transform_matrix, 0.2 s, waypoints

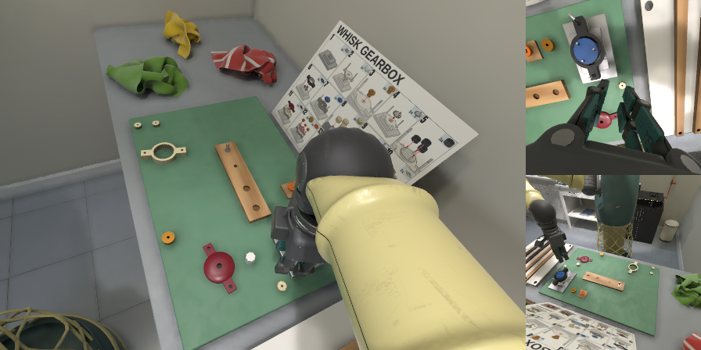R 678 -326 941, 1 0 -100, -77 -64 -1, 26. Base. Camera 498 -362 1361, 49 35 -80, 70 -71 12
matrix: 0.642 -0.767 0.011 0.678 -0.767 -0.642 0.002 -0.326 0.006 -0.009 -1.000 0.941; gripper: 0.026
base: 0.000 0.000 0.000

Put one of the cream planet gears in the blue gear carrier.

matrix: 0.551 -0.835 0.002 0.659 -0.835 -0.551 0.003 -0.327 -0.002 -0.004 -1.000 0.910
